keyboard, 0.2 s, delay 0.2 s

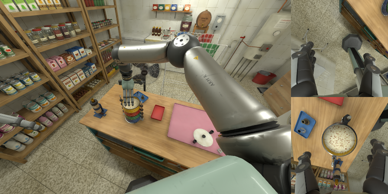R -109 484 497, 0 100 1, 4 1 -100, 126, tips 0 -86 139, 23 84 141, 0 88 138, -23 84 141. L -448 309 140, 0 100 0, 96 0 28, 126, tips 0 76 145, 23 -74 147, 0 -74 147, -23 -74 147. Base. Head -16 45. Camera 756, 0 71 70, 100 0 0

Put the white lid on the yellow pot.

R> r1 middle 0 -2 1
